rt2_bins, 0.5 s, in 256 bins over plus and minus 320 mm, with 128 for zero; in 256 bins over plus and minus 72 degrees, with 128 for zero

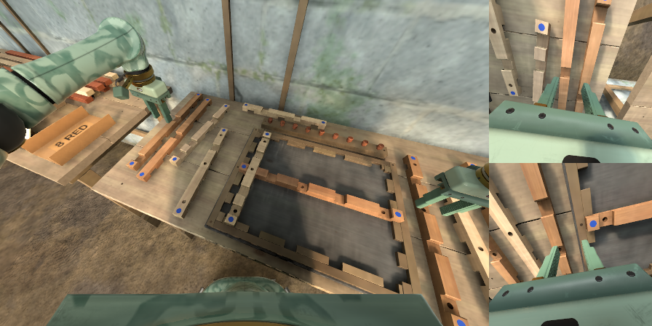R 329 -465 67, 1 1 -100, 35 94 1, 43. L 628 275 103, 0 -1 -100, 45 89 0, 44. Base. Head 0 54. Camera 181 0 453, 59 0 -81, 0 -100 0

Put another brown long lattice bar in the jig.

0 124 116 117 128 128 128 154 128 128 128 128 128 128 153 128 128 128 128 128
